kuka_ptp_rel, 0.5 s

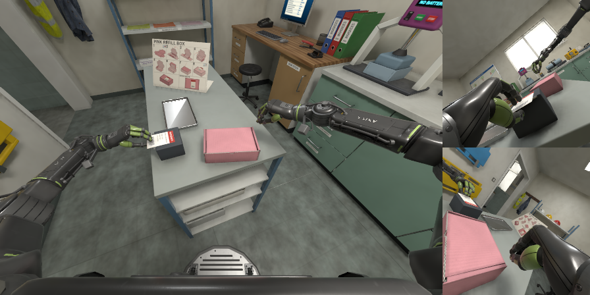R joints 89 54 -102 86 -22 22 106, 597 -164 993, 32 44 -84, 50 68 54, 0, tips 15 41 124, 21 51 126, 4 49 125, -13 51 121, -27 53 110. L joints 44 51 -44 49 -22 81 78, 535 315 931, 26 -76 -59, -22 54 -81, 17, tips 15 -31 124, 23 -64 125, 6 -62 125, -10 -40 66, -22 -39 60. Torso joints 420. Base. Head 0 49. Camera 102 1 1386, 66 0 -75, 0 -100 0

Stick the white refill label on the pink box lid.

L: PTP_REL {A1 -0.07, A2 -0.24, A3 0.11, A4 0.05, A5 -0.02, A6 -0.17, A7 -0.43}
L: GRIP(1.9)
L: SET_thumb({thumb_x 0.2, thumb_y -5.3, thumb_z 0.0})
L: SET_index({index_x 0.0, index_y 7.6, index_z 0.1})
L: SET_middle({middle_x 0.0, middle_y 8.4, middle_z 0.2})
